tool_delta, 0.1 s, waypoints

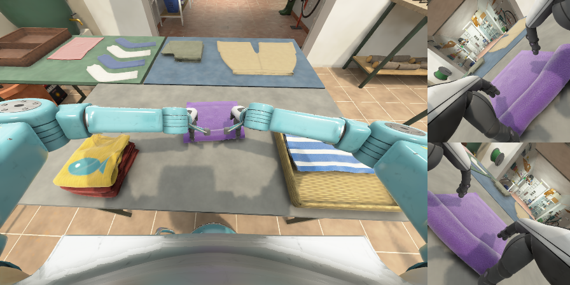R 91 468 398, -1 99 11, -13 -11 98, 89, tips 15 -4 125, 21 97 127, 4 102 125. L -85 469 388, 0 99 11, -3 11 -99, 89, tips 16 4 124, 21 -97 125, 5 -103 125. Base. Head 0 56. Camera 1330, 0 83 56, 100 0 0

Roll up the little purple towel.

R500499513500500500494t500502500i500502499m500495500 L500503513500500500491t500494500i500505500m500505500 B500500500 E504495
